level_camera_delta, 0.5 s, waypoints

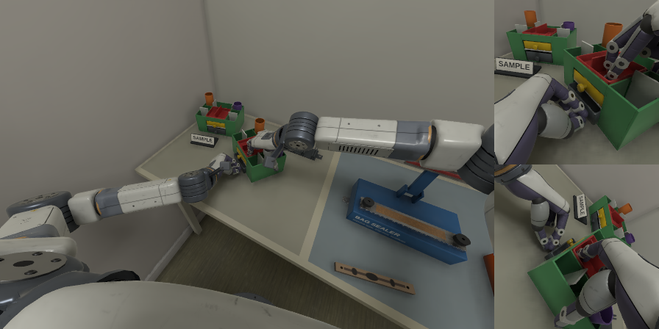R 53 448 417, 8 98 16, -76 -5 65, 96, tips 15 -10 124, 23 102 126, 6 103 125, -10 40 66, -22 39 60. L -38 512 426, 61 74 28, 23 18 -96, 0, tips 15 -41 124, 23 -49 125, 6 -50 125, -10 -41 60, -21 -41 55. Base. Head 14 49. Camera 536, 0 75 66, 100 0 0

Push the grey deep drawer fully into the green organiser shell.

R502512498496499497499t500500500i502501500m501496502r500500500l501500500 L517501508500503500500t500497499i501499500m500501499r500500500l500500500 B500500500 E499500
